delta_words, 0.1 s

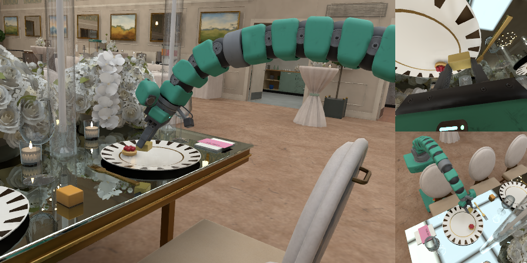R -142 250 896, -49 87 9, -19 -1 -98, 46. Camera 334, 2 23 97, 100 -7 0

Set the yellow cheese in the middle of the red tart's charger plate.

R right 9 down 4 away 53 cw 7 close 4
